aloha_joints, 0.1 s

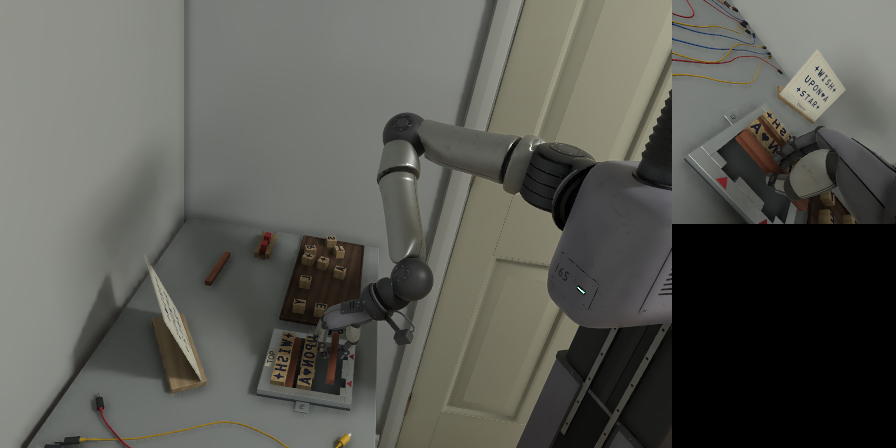R joints 90 55 50 130 21 76 -61, 408 -160 850, 5 -2 -100, 94 -35 5, 9, tips 13 27 104, 20 49 105, 5 49 105, -8 36 47. Torso joints 822. Base. Camera 681 500 1495, -30 -82 -48, -95 27 14
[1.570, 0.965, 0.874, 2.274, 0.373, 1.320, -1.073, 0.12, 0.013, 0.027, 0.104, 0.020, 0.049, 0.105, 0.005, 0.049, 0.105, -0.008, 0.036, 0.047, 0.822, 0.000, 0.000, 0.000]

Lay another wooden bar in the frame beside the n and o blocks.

[1.567, 0.957, 0.872, 2.268, 0.374, 1.325, -1.074, 0.00, 0.013, 0.034, 0.103, 0.019, 0.045, 0.104, 0.005, 0.045, 0.103, -0.008, 0.036, 0.047, 0.822, 0.000, 0.000, 0.000]
